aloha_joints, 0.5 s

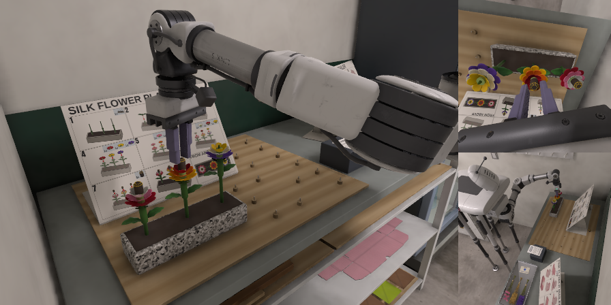R joints -99 105 76 86 77 101 -11, 567 445 210, 6 3 -100, -35 94 0, 21. Torso joints 616. Base. Camera 73 671 443, 75 -52 -40, -58 -81 -4
[-1.733, 1.831, 1.334, 1.500, 1.335, 1.755, -0.188, 0.19, 0.616, 0.000, 0.000, 0.000]

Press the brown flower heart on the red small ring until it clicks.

[-1.700, 1.849, 1.348, 1.447, 1.313, 1.806, -0.173, 0.16, 0.616, 0.000, 0.000, 0.000]
